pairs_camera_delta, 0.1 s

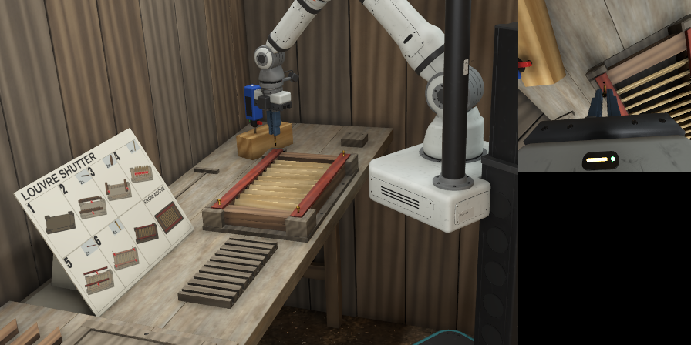R 46 -125 2089, 7 93 36, 70 21 -68, 8. Base. Camera 769, -7 -93 -36

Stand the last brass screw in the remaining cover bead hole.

position x=+1 y=+3 z=+2 grip=-8 | base forward=+0 left=+0 turn_left=+0.0
